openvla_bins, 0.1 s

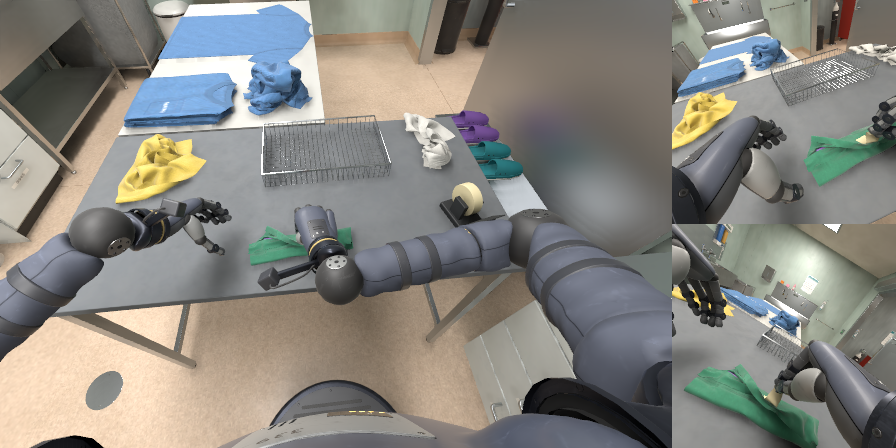R -77 16 620, -26 16 95, -17 -98 12, 0, tips 13 42 125, 19 49 125, 3 49 127, -12 47 122, -27 49 109. L -245 19 609, 43 49 76, 10 80 -58, 70, tips 15 -4 124, 21 -89 125, 4 -90 125, -12 -90 122, -27 -92 108. Base. Head -6 54. Camera 1437, 0 -58 -81

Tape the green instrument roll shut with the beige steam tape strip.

128 130 128 133 126 128 0 128 128 128 128 128 128 128 128 128 128 128 128 128 128 128 128 128 128 128 128 128 187 128 128 128 128 128 128 128 128 128 128 128 128 128 128 128 128 128 128 128 128
